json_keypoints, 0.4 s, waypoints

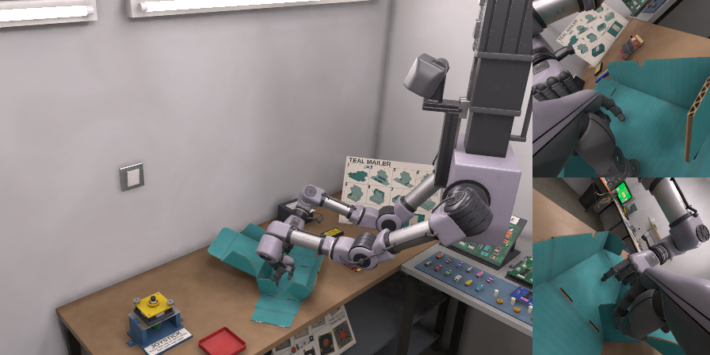R 611 -99 60, 35 19 -92, -8 98 17, 0, tips 13 37 124, 20 46 124, 5 44 68, -12 41 61, -27 38 55. L 592 29 18, 13 -6 -99, 32 95 -2, 42, tips 16 -7 124, 24 -85 125, 5 -44 66, -12 -42 58, -27 -39 53. Base. Camera 226 1564 1119, 25 -88 -40, -96 -28 2
{"right": {"points": [568.3, -121.6, 169.8, 611.6, -108.5, 58.2, 610.0, -88.9, 61.7], "thumb": [13.1, 37.2, 123.8], "index": [20.3, 46.3, 124.1], "middle": [5.0, 43.6, 68.2], "ring": [-11.5, 41.2, 60.5], "little": [-27.3, 38.5, 54.7]}, "left": {"points": [575.8, 36.1, 136.4, 601.6, 58.0, 17.1, 581.6, -1.0, 18.3], "thumb": [15.8, -7.1, 123.7], "index": [24.0, -85.1, 125.0], "middle": [5.0, -43.9, 66.0], "ring": [-11.6, -41.5, 58.4], "little": [-27.4, -38.9, 53.2]}, "base": [0.0, 0.0, 0.000]}

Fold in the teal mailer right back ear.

{"right": {"points": [599.0, -100.7, 157.2, 642.4, -72.4, 48.5, 637.8, -53.6, 53.4], "thumb": [14.3, 42.2, 122.3], "index": [20.3, 47.5, 124.2], "middle": [5.0, 44.0, 68.4], "ring": [-11.5, 41.2, 60.4], "little": [-27.1, 38.8, 55.5]}, "left": {"points": [569.0, 37.5, 117.0, 591.8, 51.7, -2.3, 576.5, 7.4, -1.3], "thumb": [14.9, -12.9, 124.1], "index": [23.5, -79.6, 125.4], "middle": [5.0, -43.9, 70.2], "ring": [-11.6, -40.4, 62.5], "little": [-27.4, -37.7, 56.2]}, "base": [0.0, 0.1, 0.000]}
